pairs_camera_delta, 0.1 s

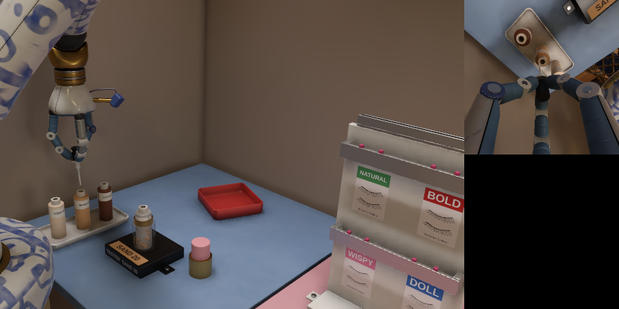R -328 -4 999, -4 94 35, -42 30 -85, 13, tips 0 -13 145, 13 7 146, -13 7 146. Base. Camera 543, 4 -93 -35

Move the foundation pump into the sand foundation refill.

position x=+3 y=+3 z=+0 rotation rx=-1.8 ry=-0.5 rz=+1.2 grip=-13 thumb thumb_x=+0 thumb_y=+9 thumb_z=-4 index index_x=-17 index_y=-9 index_z=-10 middle middle_x=+17 middle_y=-8 middle_z=-10 | base forward=+0 left=+0 turn_left=+0.0
